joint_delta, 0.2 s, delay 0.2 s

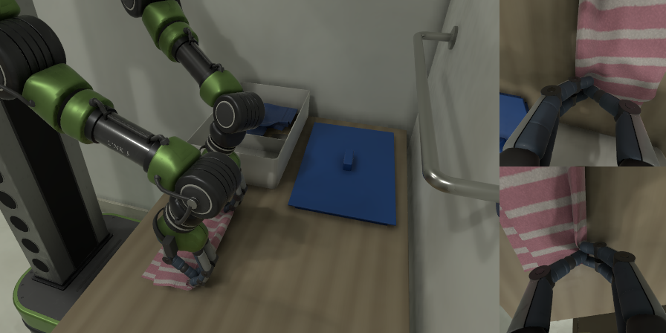R joints 4 25 47 -2 -107 -6, 537 -254 18, 9 3 -100, 100 3 9, 0, tips 0 -3 140, 12 4 144, -12 5 144. L joints -30 34 32 15 -90 27, 531 -57 18, 21 -3 -98, -98 -2 -21, 0, tips 0 9 141, 12 7 142, -12 3 143. Torso joints 690. Base. Camera 785 -626 574, -28 76 -58, 94 34 -1

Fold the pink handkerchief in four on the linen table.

R500500500500500500526t500478506i500518503m500518503 Lt500476485i500518488m500519488 B500500500
